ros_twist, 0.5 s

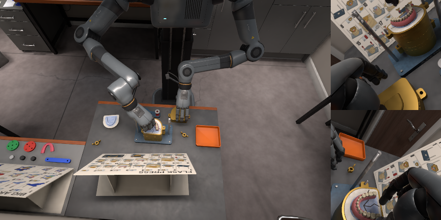R 555 -161 148, -1 0 -100, 62 78 0, 10, tips 16 28 124, 25 65 125, 6 44 75, -13 40 67. L 431 1 65, 0 1 -100, -100 6 0, 96, tips 17 10 123, 29 -104 124, 6 -105 125, -18 -105 121. Base. Camera 931 -74 926, -50 0 -86, 0 100 0

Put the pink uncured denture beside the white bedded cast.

right_twist: {linear: {x: -0.002, y: 0.000, z: -0.036}, angular: {x: 0.00, y: 0.00, z: 0.00}}
right_gripper: {position: 0.010}
right_thumb: {thumb_x: 0.000, thumb_y: 0.000, thumb_z: 0.000}
right_index: {index_x: 0.000, index_y: 0.000, index_z: 0.000}
right_middle: {middle_x: 0.000, middle_y: 0.000, middle_z: 0.000}
right_ring: {ring_x: 0.000, ring_y: 0.000, ring_z: 0.000}
left_twist: {linear: {x: 0.000, y: 0.000, z: 0.000}, angular: {x: 0.00, y: 0.00, z: 0.00}}
left_gripper: {position: 0.096}
left_thumb: {thumb_x: 0.000, thumb_y: 0.000, thumb_z: 0.000}
left_index: {index_x: 0.000, index_y: 0.000, index_z: 0.000}
left_middle: {middle_x: 0.000, middle_y: 0.000, middle_z: 0.000}
left_ring: {ring_x: 0.000, ring_y: 0.000, ring_z: 0.000}
cmd_vel: {linear: {x: 0.000, y: 0.000}, angular: {z: 0.000}}
